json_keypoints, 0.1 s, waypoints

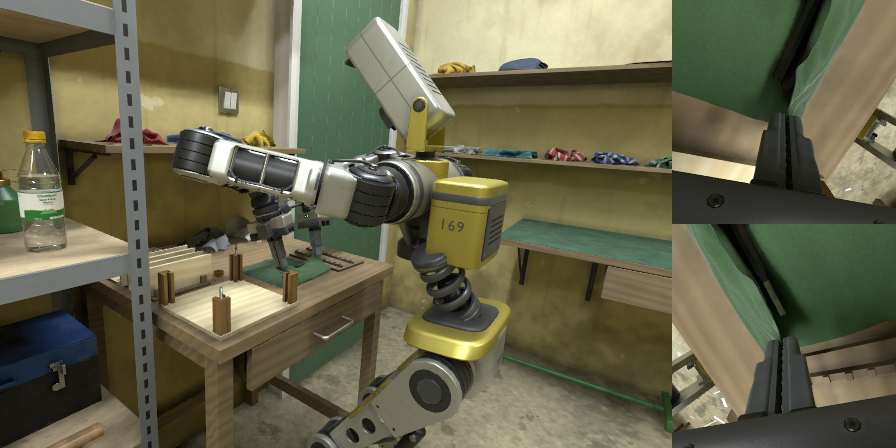R 369 -55 854, -28 12 -95, 92 -23 -31, 2. L 358 105 860, -29 -12 -95, -92 -24 32, 1. Base. Camera -298 791 1182, 57 -79 -22, -80 -59 6
{"right": {"points": [403.4, -68.9, 968.4, 359.3, -52.3, 857.5, 379.2, -57.3, 851.0]}, "left": {"points": [393.3, 120.1, 973.4, 348.4, 102.6, 863.0, 368.0, 107.7, 856.3]}, "base": [0.0, 0.0, 0.000]}

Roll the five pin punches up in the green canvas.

{"right": {"points": [411.9, -68.2, 961.2, 362.1, -52.5, 852.6, 380.5, -57.1, 845.4]}, "left": {"points": [402.2, 119.6, 966.4, 352.5, 102.5, 858.1, 370.6, 107.3, 850.9]}}
